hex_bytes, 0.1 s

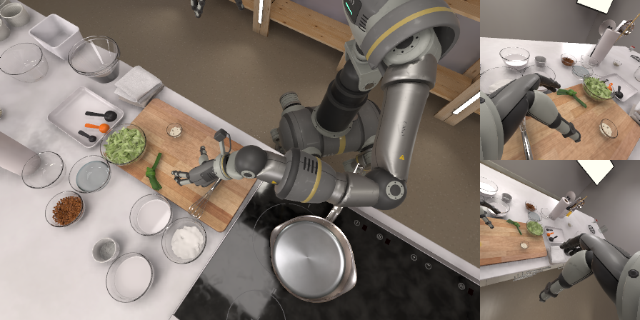R -48 419 555, 0 100 0, -98 0 -20, 81, tips 13 -10 103, 18 89 104, 3 90 105, -11 90 102, -24 88 86. L -136 656 279, -48 61 63, 70 -16 69, 81, tips 13 11 103, 20 -89 104, 5 -89 105, -8 -33 56, -18 -33 50. Camera 788, 0 92 40, 100 0 0

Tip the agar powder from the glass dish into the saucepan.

80080080080080080000080080080080080080080080080080080080080080080084C8238AC7F980E840000800800800800800800800800800800800800800800800
